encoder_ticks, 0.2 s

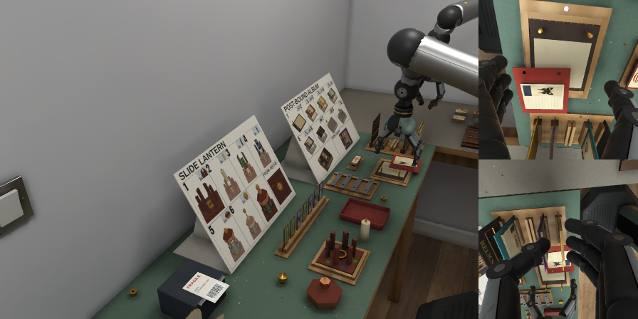R joints 137 58 -127 133 -78 20 -20, 398 -292 188, 0 0 -100, -100 1 0, 18, tips 0 -19 145, 23 17 147, 0 17 147, -23 17 147. L joints 109 1 -114 103 -63 13 11, 437 -47 76, 0 0 -100, 100 0 0, 115, tips 0 67 145, 23 -66 147, 0 -65 147, -23 -66 147. Torso joints 709. Base. Camera 213 1349 785, 47 -75 -47, -86 -51 -5
3607,2709,602,3558,1164,2271,1816,18,0,-19,145,23,17,147,0,17,147,-23,17,147,3286,2060,746,3217,1335,2197,2171,115,0,67,145,23,-66,147,0,-65,147,-23,-66,147,709,0,0,2048

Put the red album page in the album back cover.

3607,2710,601,3557,1164,2271,1815,18,0,-18,145,23,16,147,0,17,147,-23,17,147,3269,2013,750,3175,1327,2204,2188,115,0,67,145,23,-66,147,0,-66,147,-23,-66,146,709,0,0,2048
